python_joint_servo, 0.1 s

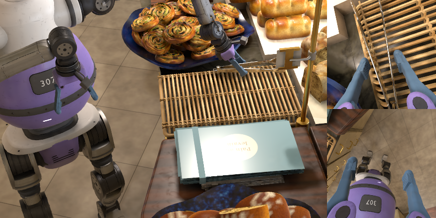R joints 101 8 -80 87 -80 102 -100, 445 16 305, 0 0 -100, 0 -100 0, 100. L joints 5 109 -67 102 29 -26 -57, 253 732 22, 26 49 -83, 88 -47 -1, 54. Torso joints 316. Camera 1673 -258 1324, -69 31 -66, 46 88 -7
right.servo_j([1.756, 0.147, -1.403, 1.516, -1.395, 1.773, -1.739])
right.gripper.move(0.100)
left.servo_j([0.093, 1.906, -1.171, 1.782, 0.498, -0.453, -0.999])
left.gripper.move(0.054)
torso.move(0.316)

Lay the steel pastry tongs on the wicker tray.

right.servo_j([1.755, 0.149, -1.402, 1.519, -1.395, 1.772, -1.739])
left.servo_j([0.078, 1.989, -1.153, 1.833, 0.551, -0.432, -1.016])
